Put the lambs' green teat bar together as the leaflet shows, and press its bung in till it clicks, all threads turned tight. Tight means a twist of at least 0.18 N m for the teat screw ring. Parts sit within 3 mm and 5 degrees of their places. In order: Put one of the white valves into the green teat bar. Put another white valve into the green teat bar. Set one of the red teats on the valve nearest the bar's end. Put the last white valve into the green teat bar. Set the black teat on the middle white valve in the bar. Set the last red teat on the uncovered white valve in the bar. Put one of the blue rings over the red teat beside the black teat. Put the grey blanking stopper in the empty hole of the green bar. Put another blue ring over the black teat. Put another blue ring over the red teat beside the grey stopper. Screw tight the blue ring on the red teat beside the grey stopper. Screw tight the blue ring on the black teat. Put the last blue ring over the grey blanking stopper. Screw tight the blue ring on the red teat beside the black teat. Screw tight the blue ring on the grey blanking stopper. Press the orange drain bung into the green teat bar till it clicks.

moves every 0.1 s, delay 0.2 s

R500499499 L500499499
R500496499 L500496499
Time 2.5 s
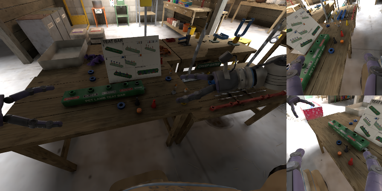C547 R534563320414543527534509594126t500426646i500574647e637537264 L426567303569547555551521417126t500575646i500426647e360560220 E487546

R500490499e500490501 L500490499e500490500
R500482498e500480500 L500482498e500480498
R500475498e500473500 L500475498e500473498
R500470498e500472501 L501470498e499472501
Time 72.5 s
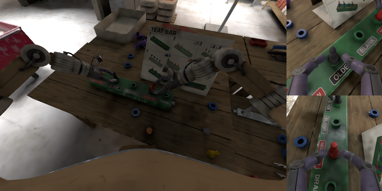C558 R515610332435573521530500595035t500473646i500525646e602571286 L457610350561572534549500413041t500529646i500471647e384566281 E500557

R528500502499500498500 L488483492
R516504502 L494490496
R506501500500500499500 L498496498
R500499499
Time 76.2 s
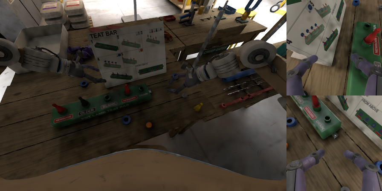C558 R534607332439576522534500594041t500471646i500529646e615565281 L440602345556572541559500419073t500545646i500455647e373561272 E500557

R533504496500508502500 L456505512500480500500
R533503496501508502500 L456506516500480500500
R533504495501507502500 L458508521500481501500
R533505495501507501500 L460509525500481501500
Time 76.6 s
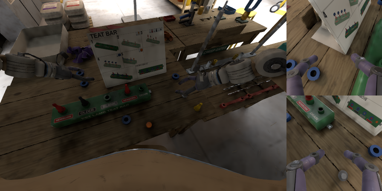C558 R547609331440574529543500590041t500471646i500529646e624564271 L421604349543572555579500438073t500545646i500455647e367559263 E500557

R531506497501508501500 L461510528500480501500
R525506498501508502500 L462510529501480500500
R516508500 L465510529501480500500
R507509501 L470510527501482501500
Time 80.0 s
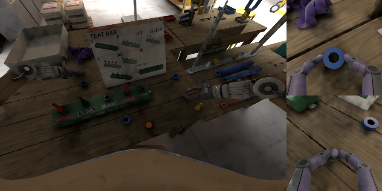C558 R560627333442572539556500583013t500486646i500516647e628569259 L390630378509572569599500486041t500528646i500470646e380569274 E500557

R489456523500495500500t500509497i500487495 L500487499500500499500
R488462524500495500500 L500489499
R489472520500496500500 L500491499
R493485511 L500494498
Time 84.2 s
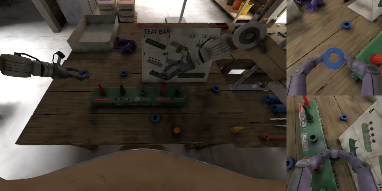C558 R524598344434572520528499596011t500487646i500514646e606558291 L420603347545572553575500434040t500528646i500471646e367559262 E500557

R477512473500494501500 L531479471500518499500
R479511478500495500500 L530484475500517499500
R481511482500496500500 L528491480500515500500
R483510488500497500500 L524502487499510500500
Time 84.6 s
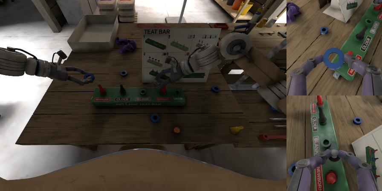C558 R514603334432572514521500598011t500487646i500514646e602563291 L433595335557572540557501418040t500528646i500471646e366556263 E500557

R487509493 L518510493
R493504497 L510509497
hold
hold
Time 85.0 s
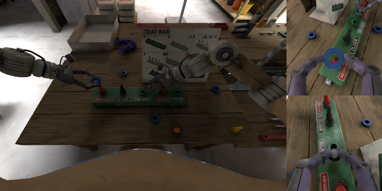C558 R507607330432572512517500599011t500487646i500514646e598566291 L442597331561572532547500412040t500528646i500471646e368558266 E500557

hold
R493501500
R485503501
R482504501
R486503501
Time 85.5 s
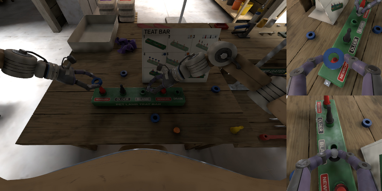C558 R506608330432572512517500599011t500487646i500514646e597567292 L442597331561572532547500412040t500528646i500471646e369559266 E500557

R492503500
R497504500
R500504499
R501504499
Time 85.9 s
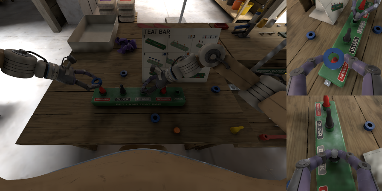C558 R500609331432572512517500599011t500487646i500514646e592568293 L442597331561572532547500412040t500528646i500471646e369559266 E500557

hold
hold
hold
R501501499t500511495i500485494
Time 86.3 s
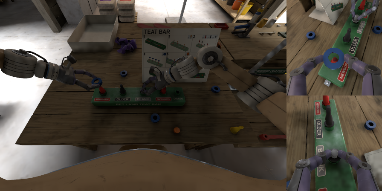C558 R500612331432572512517500599011t500487646i500514646e591569293 L442597331561572532547500412040t500528646i500471646e369559266 E500557

R502504499t500518491i500475488
R502506498t500520490i500472486
R503509498i500471485
R503510498
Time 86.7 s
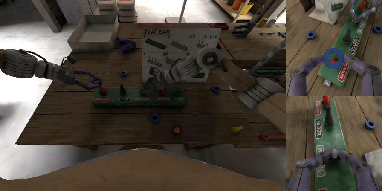C558 R500612331431572512517500599009t500488645i500514646e591569293 L442597331561572532547500412040t500528646i500471646e369559266 E500557

R504511498
R504511498
R504510498
hold
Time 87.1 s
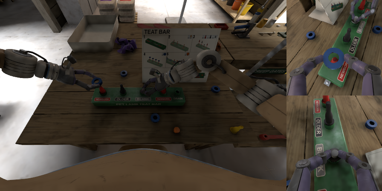C558 R500614331431571513517499599009t500488645i500514646e592571292 L442597331561572532547500412040t500528646i500471646e369559267 E500557

R504507498
R503503499
R501498499
R501497499
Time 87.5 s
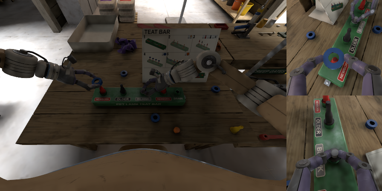C558 R500614332431571512517499599009t500488645i500514646e592571292 L442597331561572532547500412040t500528646i500471646e369559267 E500557

hold
hold
hold
R502498498500501500500t500515493i500478489 L502502498
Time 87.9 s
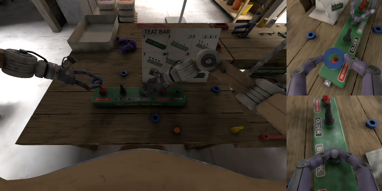C558 R500614331432572512517500599009t500488645i500514646e591570292 L442597331561572532547500412040t500528646i500471646e369559266 E500557

R502498498500502500500t500505498i500492497 L503507498
R501498498500502500500t500499500i500501500 L503513498
R502497498t500497500i500503500 L502518498
R508489498t500495500i500504500 L501521498
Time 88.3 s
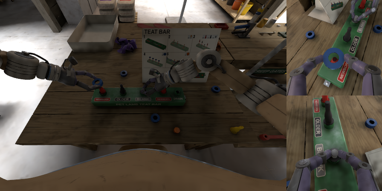C558 R500614331432572513519500598011t500487645i500515646e592571292 L443599330561572532547500412040t500528646i500471646e369559266 E500557

R514481497t500485500i500513500 L501521499
R517477496t500487500i500512500 L501519499
R515479496t500492500i500508500 L501516498e500504498
R510486497e508490502 L501512499
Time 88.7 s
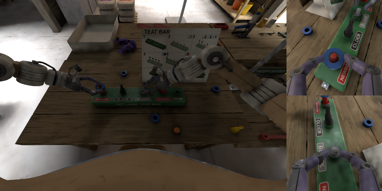C558 R503609330432572514519500598030t500476645i500523646e594569292 L443608330561572532547499412040t500528646i500471646e370563264 E500557

R504494498 L500510499
L500509499
L500507498
L501503499
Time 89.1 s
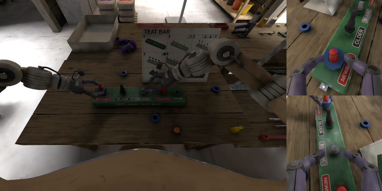C558 R506605330432572514519500598040t500472645i500528646e597566292 L443614330561572532547500412040t500528646i500471646e369564263 E500557

hold
hold
R513499500500503500500t500487500i500513500 L501499499500499500500t500495499i500508499
R527499501500506500500t500483500i500517500 L501499499500498500500t500501500i500501500
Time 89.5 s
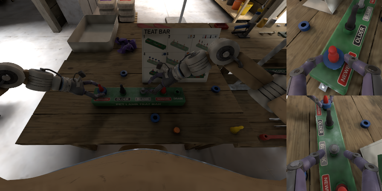C558 R506605330432572514519500598040t500472645i500528646e597566292 L443615330561572532547500412040t500528646i500471646e370565263 E500557

R542499502500509500500 Lt500502500i500498500
R548498503500510500500 L501498498t500504500i500496500
R553499503500511499500i500503500 L497492496500498500500t500511500i500489500
R554499502499511499500 L492484494500496500500t500516500i500485500
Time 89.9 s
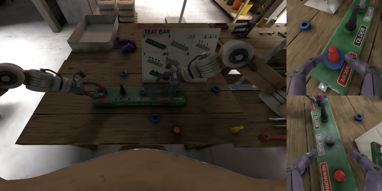C558 R518605331434572520528500596071t500456646i500543646e605566288 L443615330561572533549500413044t500530646i500469647e370565262 E500557

R555499502499512499500 L489476494501493500500t500512500i500489500
R554500503500512499500 L492473497501490500500
R554501503500513499500 L502482505500489500500
R554501503499513499500 L515494515500489500500
